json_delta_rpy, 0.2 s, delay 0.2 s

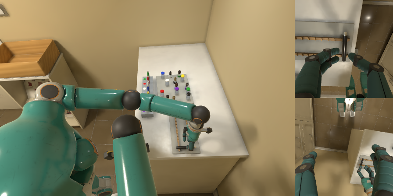R 336 -79 1079, 0 0 -100, 0 100 0, 126, tips 0 -75 146, 12 74 147, -12 74 147. L 581 60 869, -11 3 -99, -22 -98 -1, 21, tips 0 20 145, 12 -18 147, -12 -19 146. Base. Camera 367 -309 1670, 8 66 -75, 98 -20 -7

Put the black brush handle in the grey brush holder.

{"left": {"position": {"x": 0.0, "y": -0.8, "z": -17.4}, "rotation": {"roll": 0.0, "pitch": 0.0, "yaw": 0.3}}}
